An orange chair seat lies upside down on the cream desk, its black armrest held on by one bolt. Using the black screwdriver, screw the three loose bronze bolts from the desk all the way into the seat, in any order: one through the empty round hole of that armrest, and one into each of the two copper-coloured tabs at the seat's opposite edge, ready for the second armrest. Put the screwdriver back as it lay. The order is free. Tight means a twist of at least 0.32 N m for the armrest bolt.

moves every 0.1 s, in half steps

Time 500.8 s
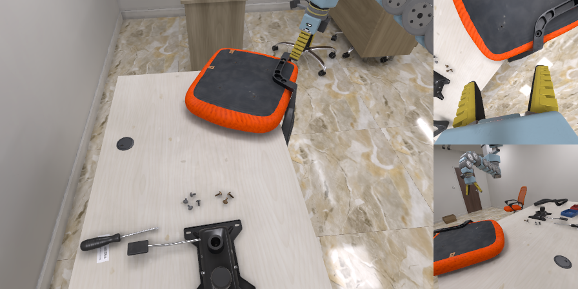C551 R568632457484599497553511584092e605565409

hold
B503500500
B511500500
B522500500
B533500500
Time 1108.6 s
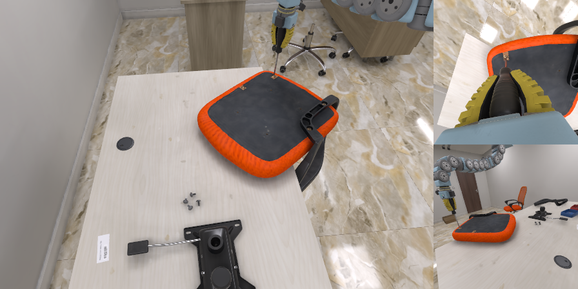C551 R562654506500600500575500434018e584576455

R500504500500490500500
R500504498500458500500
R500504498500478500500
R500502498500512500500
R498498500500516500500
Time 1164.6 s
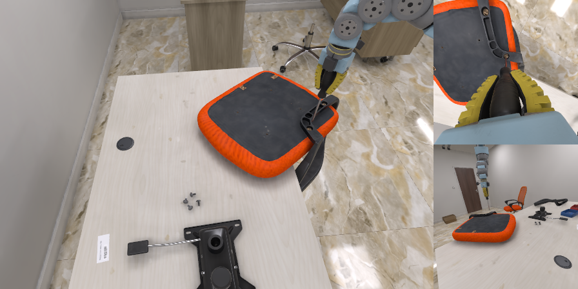C551 R584643423500600500573500432018e635577397

R502524496500494500500
R500522500
R498518502
R498510502
R500504500
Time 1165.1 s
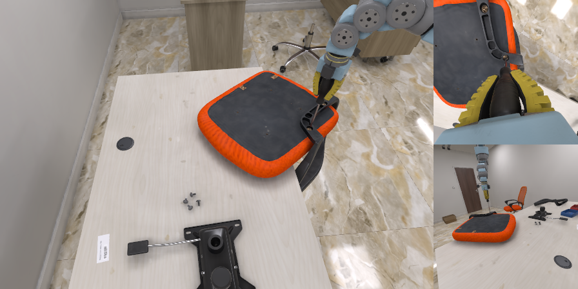C551 R584649422500600500575500434018e635579397

hold
hold
hold
hold
R498502500
R498504500
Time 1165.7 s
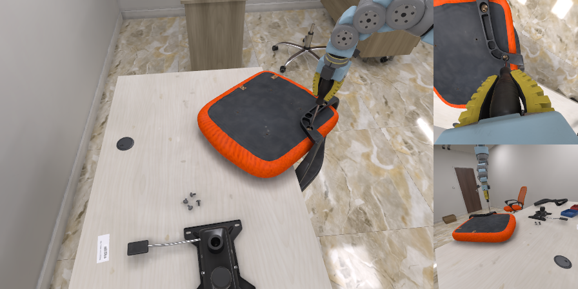C551 R584650422500600500575500434018e635580397

hold
R500502500
R500502500
hold
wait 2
R502500500
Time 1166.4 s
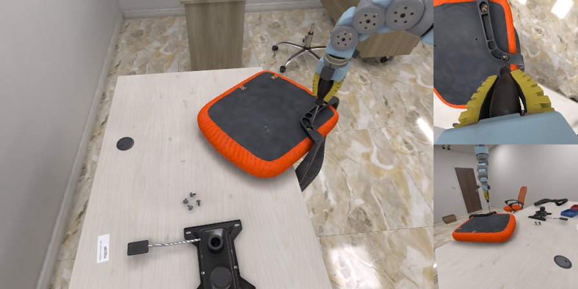C551 R584650422500600500575500434018e635580397

R502502500
R500504500
hold
hold
hold
R500500500
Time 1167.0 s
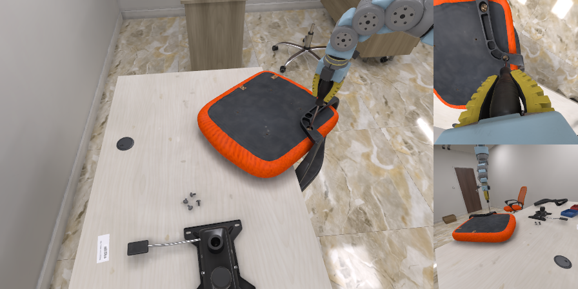C551 R584651422500600500575500434018e635580397

R500502500
R500502500
R500502500
hold
hold
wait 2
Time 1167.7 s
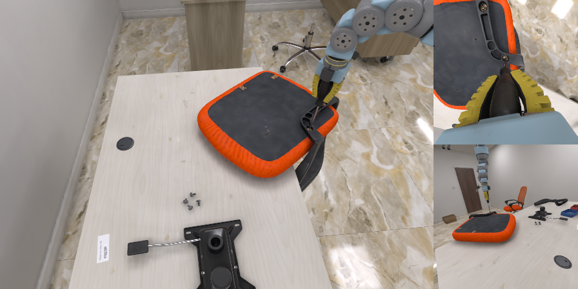C551 R584651422500600500575500434018e635580397

R500502502
hold
R500502500
R498502500
R498502500
